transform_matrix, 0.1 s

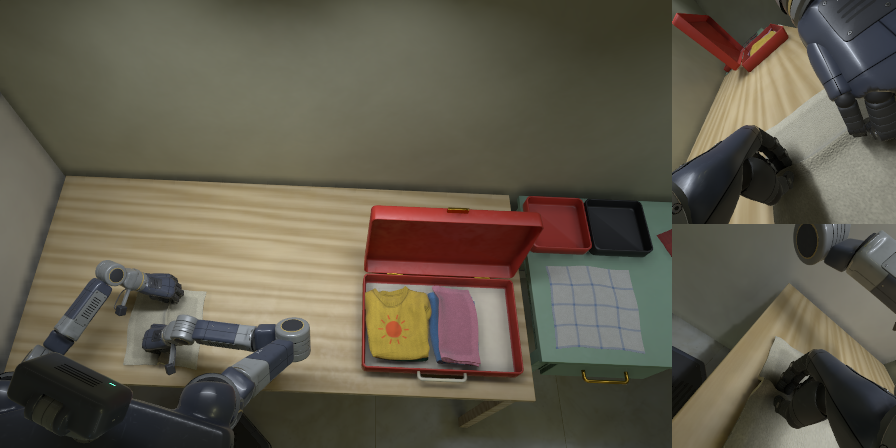R 315 43 796, 1 0 -100, 9 100 0, 8, tips 15 38 123, 21 60 125, 4 62 125, -13 59 122, -28 61 109. L 475 44 795, 1 -1 -100, -5 100 -1, 6, tips 15 -39 122, 21 -59 124, 4 -62 124, -13 -59 122, -28 -61 109. Base. Camera -108 -444 2450, 46 -2 -89, 0 -100 3
right matrix: -0.996 0.093 0.007 0.315 0.093 0.996 0.003 0.043 -0.007 0.004 -1.000 0.796; gripper: 0.008; thumb: 0.015 0.038 0.123; index: 0.021 0.060 0.125; middle: 0.004 0.062 0.125; ring: -0.013 0.059 0.122; little: -0.028 0.061 0.109
left matrix: -0.998 -0.055 0.006 0.475 -0.055 0.998 -0.008 0.044 -0.006 -0.009 -1.000 0.795; gripper: 0.006; thumb: 0.015 -0.039 0.122; index: 0.021 -0.059 0.124; middle: 0.004 -0.062 0.124; ring: -0.013 -0.059 0.122; little: -0.028 -0.061 0.109
base: 0.000 0.000 0.000

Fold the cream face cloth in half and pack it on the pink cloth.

right matrix: -0.996 0.092 0.006 0.315 0.092 0.996 -0.002 0.042 -0.006 -0.002 -1.000 0.794; gripper: 0.000; thumb: 0.016 0.046 0.120; index: 0.021 0.055 0.123; middle: 0.004 0.059 0.124; ring: -0.013 0.057 0.122; little: -0.028 0.059 0.109
left matrix: -0.999 -0.055 0.002 0.475 -0.055 0.998 -0.003 0.045 -0.002 -0.003 -1.000 0.792; gripper: 0.000; thumb: 0.016 -0.050 0.118; index: 0.021 -0.053 0.122; middle: 0.004 -0.058 0.123; ring: -0.013 -0.057 0.122; little: -0.028 -0.059 0.110
